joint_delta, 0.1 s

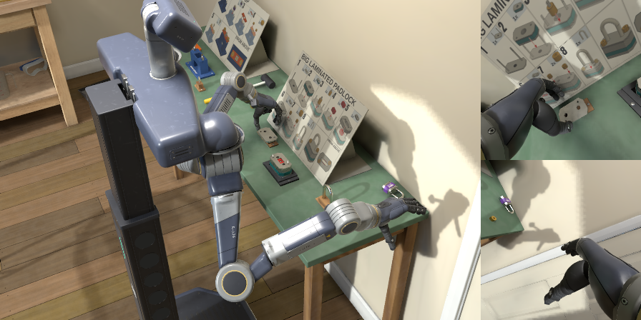R joints 101 43 -79 105 56 -45 -41, 496 -434 183, 50 -29 -82, 84 39 37, 96, tips 15 -12 123, 21 106 124, 4 106 125, -13 107 122, -28 104 102. L joints -39 15 67 108 4 -82 -31, 459 287 70, 0 0 -100, -100 0 0, 56, tips 15 -11 125, 24 -82 126, 6 -82 125, -10 -40 66, -21 -39 60. Torso joints 660. Base. Camera -298 -1254 1346, 30 71 -64, 90 -42 -5

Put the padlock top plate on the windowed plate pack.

Rt500500500r500500500 L495494501498503507504499t500500500i500500500m500500500r500500500l501500500 B500500500
